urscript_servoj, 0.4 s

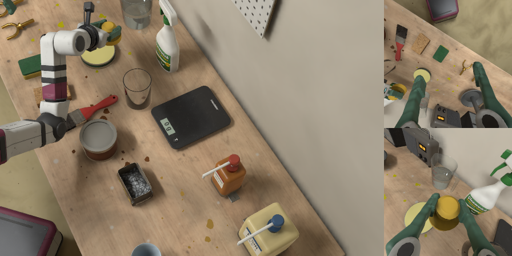R joints 37 21 97 3 -79 -159, 638 -342 189, 83 -18 -54, -21 -98 0, 36. L joints 110 1 9 -156 111 -154, 524 -50 306, 0 0 -100, 0 100 0, 100. Torso joints 780. Camera -233 -761 1293, 48 7 -87, 26 -96 7
servoj([0.6525, 0.3724, 1.6919, 0.0590, -1.3736, -2.7700]) # right
rq_move(164) # right
servoj([1.9192, 0.0124, 0.1577, -2.7269, 1.9445, -2.6894]) # left
rq_move(0) # left
set_torso([0.780])

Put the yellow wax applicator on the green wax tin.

servoj([0.5966, 0.1851, 1.5346, -0.0507, -1.1323, -2.8489]) # right
rq_move(186) # right
servoj([1.9201, 0.0117, 0.1564, -2.7260, 1.9436, -2.6887]) # left
